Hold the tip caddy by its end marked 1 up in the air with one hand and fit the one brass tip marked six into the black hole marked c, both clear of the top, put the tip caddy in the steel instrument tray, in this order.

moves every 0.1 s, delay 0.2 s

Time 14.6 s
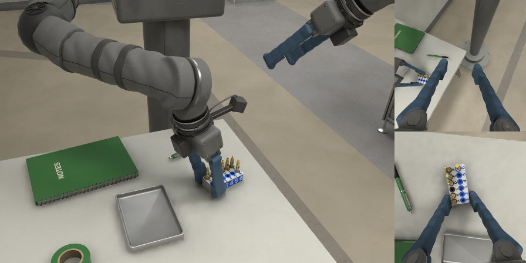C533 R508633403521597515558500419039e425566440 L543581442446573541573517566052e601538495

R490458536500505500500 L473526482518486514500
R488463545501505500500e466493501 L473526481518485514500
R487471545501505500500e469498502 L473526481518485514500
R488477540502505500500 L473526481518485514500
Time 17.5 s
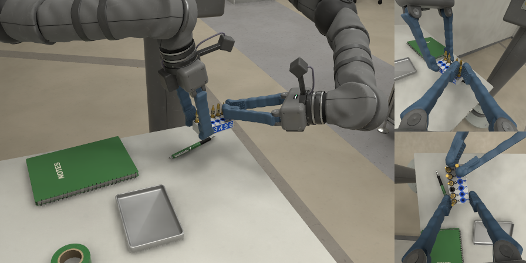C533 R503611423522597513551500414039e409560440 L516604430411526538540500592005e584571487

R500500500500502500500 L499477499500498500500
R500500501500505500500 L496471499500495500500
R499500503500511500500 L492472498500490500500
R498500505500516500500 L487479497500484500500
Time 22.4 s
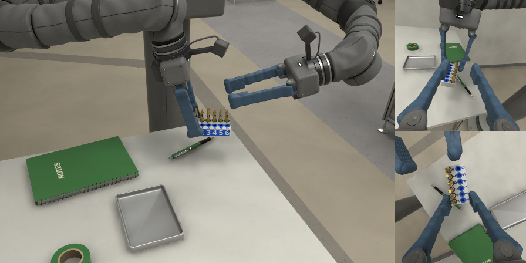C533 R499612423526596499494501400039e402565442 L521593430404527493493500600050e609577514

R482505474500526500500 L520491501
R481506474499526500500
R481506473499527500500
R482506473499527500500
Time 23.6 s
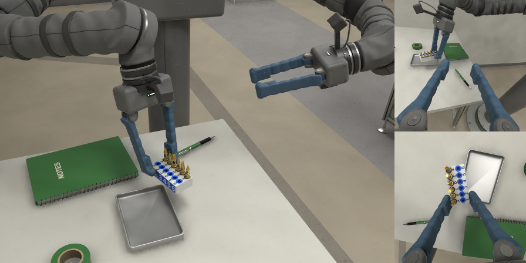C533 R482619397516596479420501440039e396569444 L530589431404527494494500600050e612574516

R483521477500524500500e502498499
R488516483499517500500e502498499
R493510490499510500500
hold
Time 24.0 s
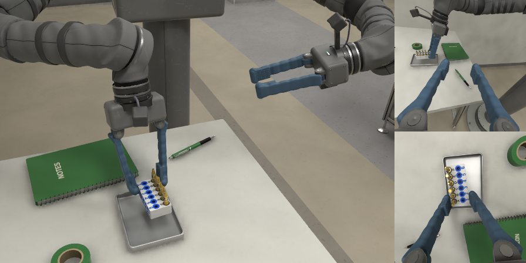C533 R477625390510597476407501463039e396567444 L530589431404527494494500600050e612574516

R499501499
hold
hold
R500508500
R500515500
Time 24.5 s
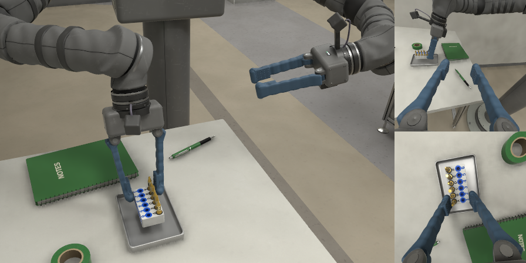C533 R476626389509596475406500466039e396567444 L530589431404527494494500600050e612574516

R500519500
R500516500500500500510
R500511500500500500508
hold
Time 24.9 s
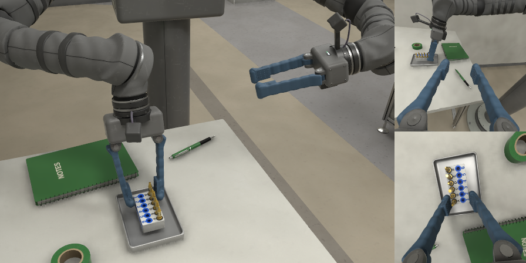C533 R476631389509596475406500466039e397570445 L530589431404527494494500600050e612574516

hold
hold
hold
hold
hold
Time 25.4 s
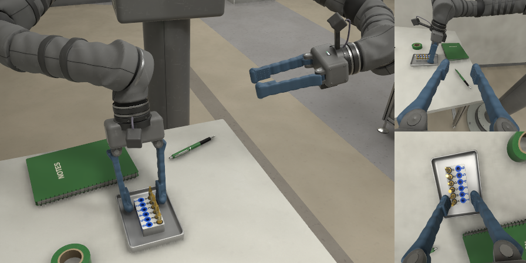C533 R476633389509596475406500466047e397571445 L530589431404527494494500600050e612574516

R499489501
R499476503500500500523
R499460504
R498449506
R498442507
R497438508
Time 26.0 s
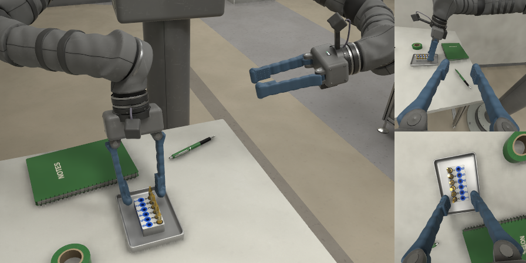C533 R476625390510596475406501466048e395565444 L530589431404527494494500600050e612574516

R497439509
R497444508
R498461506
R499478504
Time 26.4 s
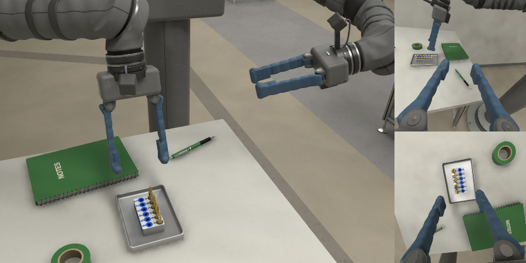C533 R475608392510596475406501466070e394557443 L530589431404527494494500600050e612574516

hold
hold
hold
hold
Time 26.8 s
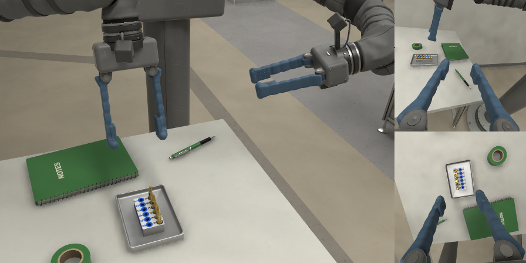C533 R475598393509596475406500466070e393551442 L530589431404527494494500600050e612574516

hold
hold
hold
hold
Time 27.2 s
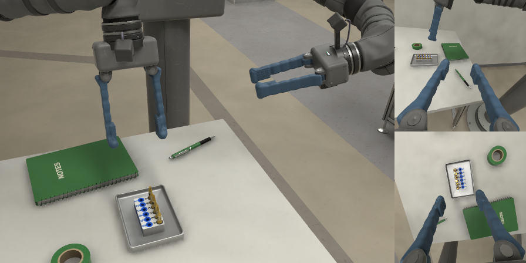C533 R475598393509596475406500466070e393551442 L530589431404527494494500600050e612574516

hold
hold
hold
hold
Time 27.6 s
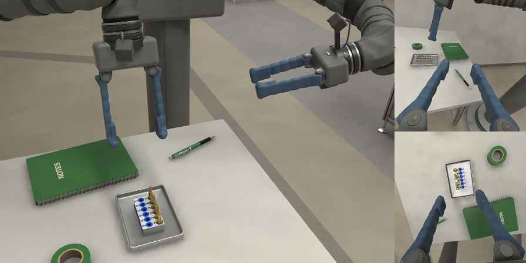C533 R475598393509596475406500466070e393551442 L530589431404527494494500600050e612574516

done
